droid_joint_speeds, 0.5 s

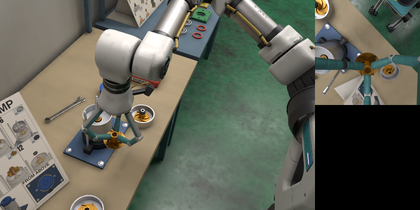R joints 119 28 -102 119 107 -80 -13, 503 -9 940, 0 1 -100, -18 98 0, 17, tips 0 -13 165, 13 7 166, -14 8 166. Torso joints 266. Base. Camera 328 430 1573, 12 -69 -71, -95 -29 12

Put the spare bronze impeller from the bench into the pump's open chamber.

[-0.01, 0.18, 0.04, -0.35, 0.00, -0.22, -0.84, 0.99, 0.000, 0.000, 0.000, 0.000, 0.000, 0.000, 0.000, 0.000, 0.000, -0.003, 0.000, 0.000, 0.000]
